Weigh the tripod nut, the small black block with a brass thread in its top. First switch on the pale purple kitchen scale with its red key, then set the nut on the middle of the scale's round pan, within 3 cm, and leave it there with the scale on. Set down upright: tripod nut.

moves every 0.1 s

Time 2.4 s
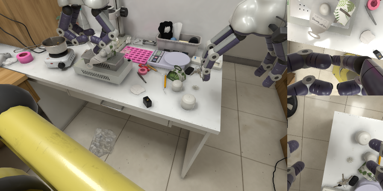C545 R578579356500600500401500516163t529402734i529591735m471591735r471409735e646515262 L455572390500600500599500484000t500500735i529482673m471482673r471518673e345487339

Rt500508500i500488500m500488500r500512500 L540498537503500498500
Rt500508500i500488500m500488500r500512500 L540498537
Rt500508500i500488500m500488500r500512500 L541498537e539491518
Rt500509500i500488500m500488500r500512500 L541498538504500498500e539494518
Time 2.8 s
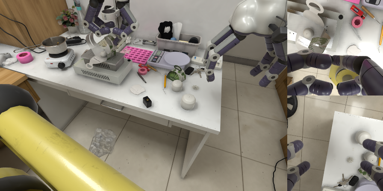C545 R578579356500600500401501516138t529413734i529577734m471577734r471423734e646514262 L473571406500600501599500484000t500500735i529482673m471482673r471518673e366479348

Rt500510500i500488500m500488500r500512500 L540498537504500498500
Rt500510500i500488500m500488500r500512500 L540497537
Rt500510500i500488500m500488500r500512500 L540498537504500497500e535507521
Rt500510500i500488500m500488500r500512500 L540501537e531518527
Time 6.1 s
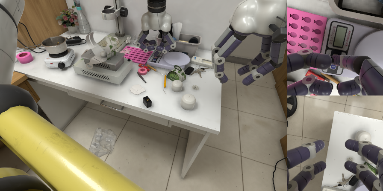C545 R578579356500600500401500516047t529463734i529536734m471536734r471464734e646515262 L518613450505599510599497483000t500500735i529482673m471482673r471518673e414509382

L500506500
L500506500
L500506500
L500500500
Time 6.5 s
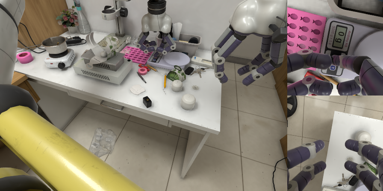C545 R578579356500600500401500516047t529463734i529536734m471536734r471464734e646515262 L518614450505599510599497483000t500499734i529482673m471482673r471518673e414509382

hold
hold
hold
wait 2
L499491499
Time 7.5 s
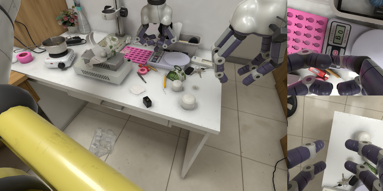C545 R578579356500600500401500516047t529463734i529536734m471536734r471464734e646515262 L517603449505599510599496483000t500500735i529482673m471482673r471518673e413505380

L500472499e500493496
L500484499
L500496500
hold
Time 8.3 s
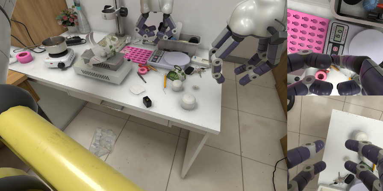C545 R574579356499600506401499511047t529463734i529536734m471536734r471464734e648515261 L517591449505599510599497484000t500500735i529482673m471482673r471518673e412502378

R466503498511491502500 L490468500
R459505499510491502500 L483465501e487491494
R453506499510491503500 L474463501
R449505499510491503500 L465466502
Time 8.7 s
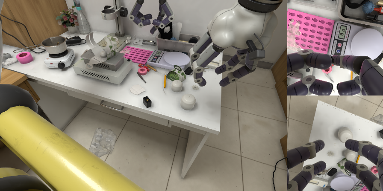C545 R557581357496598521400497498047t529463734i529536734m471536734r471464735e648515261 L509576449505599510599497483000t500500735i529482673m471482673r471518673e407497375

R450505499510491503500 L459474502
R450505500511491503500 L455484503
R449506499511491503500 L451489503e462503494
R450506499511491503500 L450492502e461506494
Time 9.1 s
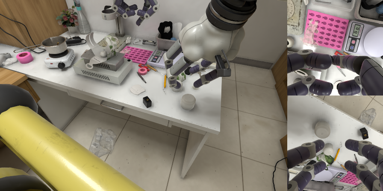C545 R535584357491593535401496484047t529463734i529536734m471536734r471464735e643516265 L490568450506599510599496483000t500500735i529482673m471482673r471518673e391496372

R452508500510491503500 L453495502e464506493
R454511500510491503500 L457497502e469506493
R455513499510490503500 L463497502
R463517498511490503500 L470497501
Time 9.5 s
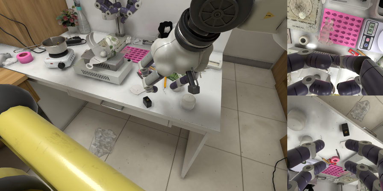C545 R515588358483587547404497471047t529463734i529536734m471536734r471464735e637518271 L472565450506599510598496483000t500500735i529482673m471482673r471518673e376498368

R472518499511491503500 L478498501
R484518499511491504500 L488499501
R492515499510491503500
R499509499506494502500
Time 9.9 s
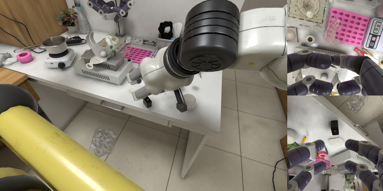C545 R506595358475578557409500459047t529463734i529536734m471536734r471464735e639524272 L466565451506599510599496483000t500500735i529482673m471482673r471518673e372499367

R500503500
R500501500500499501500
hold
R501502501
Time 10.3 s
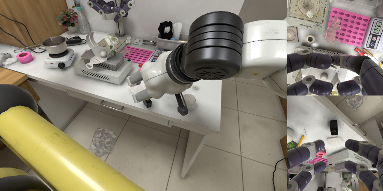C545 R506595358472577558410500457047t529463734i529536734m471536734r471464735e641526271 L466565451505599509599497484000t500500735i529482673m471482673r471518673e373499367

R500509503500499500500t500503499i500495499m500495499r500505499e501505501 L500500500
R499519506500498500500t500503500i500498500m500498500r500502500e500509503
R497529509500498501500t500504500i500494499m500494499r500506499e499517506
R495533512500498501500t500501501i500500501m500500501r500500501
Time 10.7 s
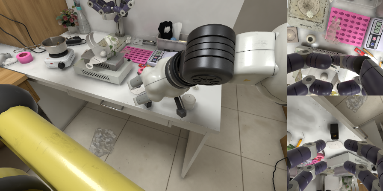C545 R505603360471577557411500455041t529466734i529533734m471533734r471467734e640530273 L466565451505599510599497483000t500500735i529482673m471482673r471518673e373499367

R495531511500498501500t500503499i500494499m500494499r500506499
R494525511t500499500i500502500m500502500r500498500
R496518507500499500500i500502500m500502500r500498500
R497511505e498506503
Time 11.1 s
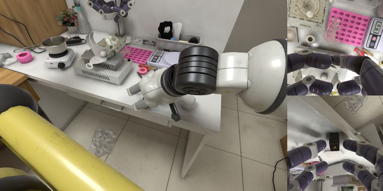C545 R503614365469577556412499453040t529467734i529532734m471532734r471468734e639539276 L466565451505599510599497483000t500500735i529482673m471482673r471518673e373499367

R499505502e499501501
hold
R500500500
Rt500505500i500495500m500495500r500505500
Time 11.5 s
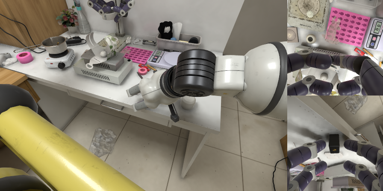C545 R502616365469577556412499453041t529466734i529534734m471534734r471466734e638539277 L466565451505599510599497483000t500500735i529482673m471482673r471518673e373499367

Rt500511500i500489500m500489500r500511500
Rt500511500i500489500m500489500r500511500
Rt500502500i500499500m500499500r500501500
Rt500503499i500495498m500495498r500505498
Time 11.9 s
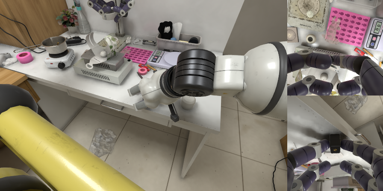C545 R502616365469577556412499453023t529476734i529525735m471524734r471476734e638539277 L466565451505599510599497483000t500500735i529482673m471482673r471518673e373499367

Rt500507497i500489496m500490496r500510496
Rt500512496i500483494m500483494r500517494
Ri500485495m500487496r500513496
hold
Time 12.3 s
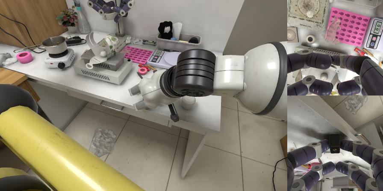C545 R502616365469577556412499453019t529478734i529522733m471511729r471489729e638539277 L466565451505599510599497483000t500500735i529482673m471482673r471518673e373499367

hold
hold
R501491501
R502480503
R503470506e500483496
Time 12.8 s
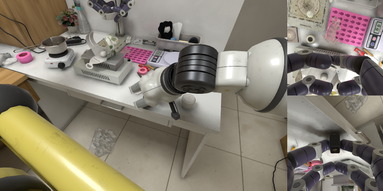C545 R503612366469577556412499453019t529478734i529522733m471511730r471489730e639538276 L466565451505599509599497483000t500500735i529482673m471482673r471518673e373499367

R505464511e499479495
R511462520e501481494
R516463530e501486495
R521469538e500493498
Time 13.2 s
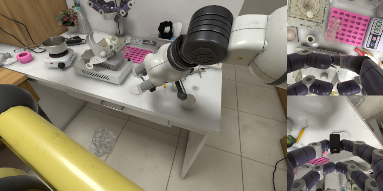C545 R507596374469577556412499453019t529478734i529522733m471511730r471489730e638529274 L466565451505599510599497483000t500500735i529482673m471482673r471518673e373499367

R523477543501500500500e500500500
R524487546e498505503
R525493547e497507504
R526495548
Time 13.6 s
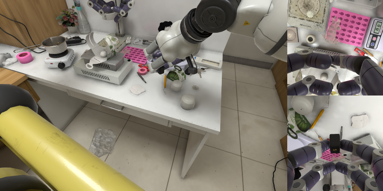C545 R517589393469578555412499452019t529478734i529522733m471511730r471489730e637531275 L466565451505599510599497483000t500500735i529482673m471482673r471518673e373499367

R527496547
R526497548
R526498549
R526499548
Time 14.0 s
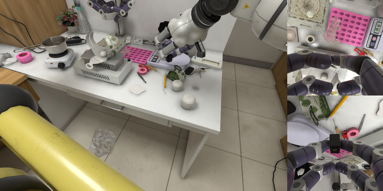C545 R529587414468578554413498451019t529478734i529522733m471511730r471489730e632536280 L466565451505599510599497483000t500500735i529482673m471482673r471518673e373499367

R526501547
R526505548
R525512547
R522521541
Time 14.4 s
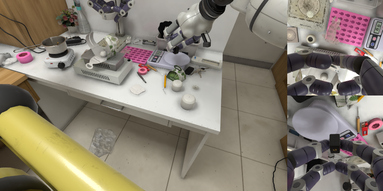C545 R540589434467578554413498451018t529478734i529522733m471511730r471489730e622542286 L466565451505599510599497483000t500500735i529482673m471482673r471518673e373499367

R518527534
R513528524
R508526515
R504520508
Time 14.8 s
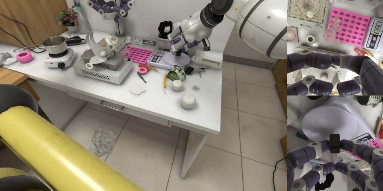C545 R546600445468577555413498451018t529478734i529522733m471511730r471489730e616550290 L466565451505599510599497483000t500500735i529482673m471482673r471518673e373499367

R501514504
R500507501
hold
R500500500
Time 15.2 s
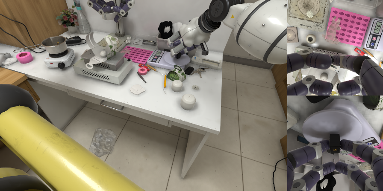C545 R546604446469576557412500452018t529478734i529522733m471511730r471489730e616552290 L466565451505599510599497483000t500500735i529482673m471482673r471518673e373499367

hold
hold
R500502500
R500504500
R500506500
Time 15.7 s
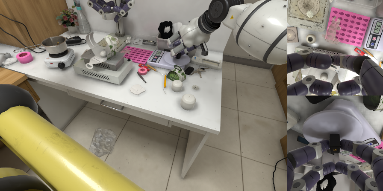C545 R546605446469577557412500453018t529478734i529522733m471511730r471489730e616552290 L466565451505599510599497483000t500500735i529482673m471482673r471518673e373499367

R499506500
R500505500
R500500500
hold
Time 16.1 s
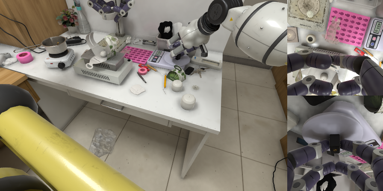C545 R546606447469576557412500453018t529478734i529522733m471511730r471489730e616553290 L466565451505599510599497483000t500500735i529482673m471482673r471518673e373499367

hold
hold
hold
hold
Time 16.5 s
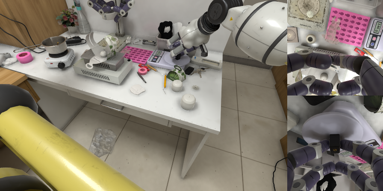C545 R546606447469577557412500453018t529478734i529522733m471511730r471489730e616553290 L466565451505599510599497483000t500500735i529482673m471482673r471518673e373499367

Rt500509497i500488496m500497499
Rt500504499i500495499m500499500r500501500
Rt500499500i500501500m500501500r500499500
Rt500497500i500503500m500503500r500497500
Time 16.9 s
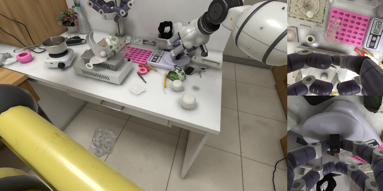C545 R546606446469577557412500453020t529477734i529523734m471512730r471488730e616553290 L466565451505599510599497483000t500500735i529482673m471482673r471518673e373499367

Rt500495500i500504500m500505500r500495500
Rt500492500i500508500m500513502r500487502
Rt500494500m500514503r500486503
Ri500504500m500512503r500488503
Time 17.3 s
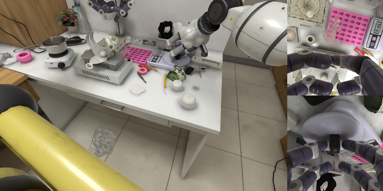C545 R546606447469577557412500453035t529469734i529530734m471523732r471477732e616553290 L466565451505599510599497483000t500500735i529482673m471482673r471518673e373499367

R500499499t500497501i500504501m500510503r500490503
R501494497t500497501i500504501m500508502r500492502
R503487495
R505479491t500498500
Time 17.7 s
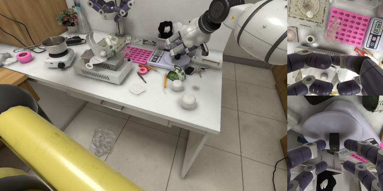C545 R546603445470576557412500453042t529466735i529534735m471533734r471467734e618552289 L466565451505599509599497483000t500500735i529482673m471482673r471518673e373499367

R507473488
R509468484m500501500r500499500
R509464479
R509466475
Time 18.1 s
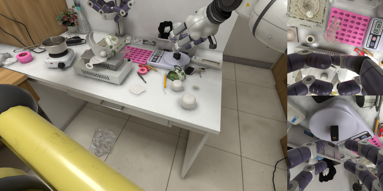C545 R550590438470576558412501453044t529465735i529535735m471534735r471466735e626544285 L466565451505599510599497483000t500500735i529482673m471482673r471518673e373499367

R509468470
R508474469
R507480471
R505486476
